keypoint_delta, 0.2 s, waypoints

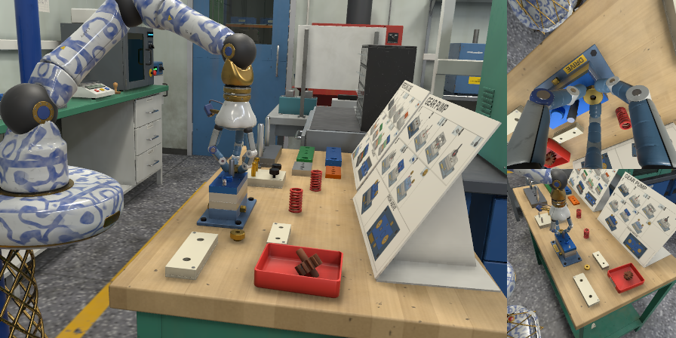R -34 268 1048, -1 100 1, 96 1 28, 20, tips 0 -16 144, 20 2 144, -12 14 144. Base. Camera 1210, 1 25 97, 100 -4 0

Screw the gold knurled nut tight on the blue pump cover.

R500498501490500498510501502t500532476i454489461m534469462 B500500500
